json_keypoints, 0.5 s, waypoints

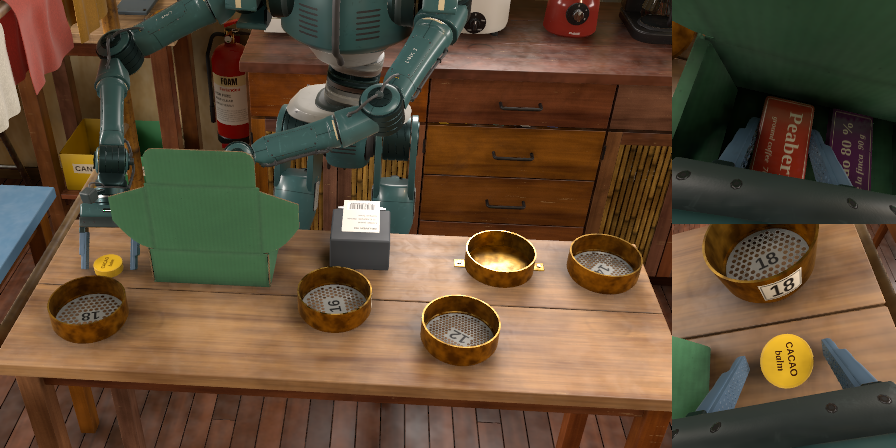R 575 -384 16, 60 10 -79, 17 -99 0, 87. L 526 -134 22, 54 6 -84, 12 -99 0, 57. Base. Camera 1724 286 1010, -80 -14 -58, -18 98 1
{"right": {"points": [502.9, -396.9, 110.7, 565.9, -331.6, 15.6, 584.2, -437.4, 15.6]}, "left": {"points": [460.6, -141.3, 122.5, 530.1, -171.7, 21.9, 521.2, -95.5, 22.0]}, "base": [0.0, 0.0, 0.000]}

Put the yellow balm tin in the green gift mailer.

{"right": {"points": [503.3, -397.3, 109.8, 569.6, -351.1, 14.9, 580.9, -417.4, 14.3]}, "left": {"points": [460.7, -141.3, 119.6, 530.8, -178.2, 18.9, 520.5, -89.0, 19.0]}}
